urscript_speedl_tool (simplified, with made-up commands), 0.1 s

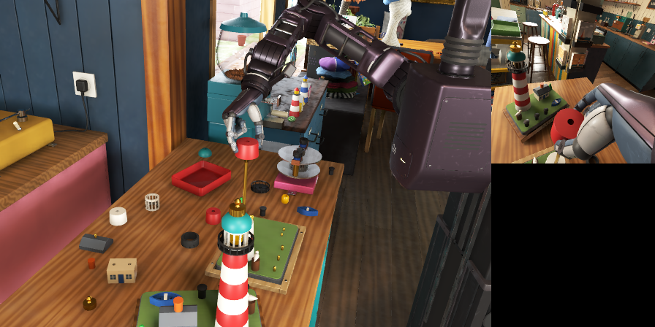R 21 359 820, 23 89 -40, -87 0 -49, 26, tips 13 13 104, 12 65 105, 6 37 53, -8 35 47, -18 35 43. Base. Camera 652, 2 44 90, 100 -5 0

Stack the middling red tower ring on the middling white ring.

speedl(in_tool([-0.025, -0.003, 0.054, 0.00, 0.00, 0.00]), a=5)
rq_move(221)
set_thumb([0.000, 0.000, 0.000])
set_index([0.000, 0.000, 0.000])
set_middle([0.000, 0.000, 0.000])
set_ring([0.000, 0.000, 0.000])
set_little([0.000, 0.000, 0.000])
set_base([0.000, 0.000, 0.00])
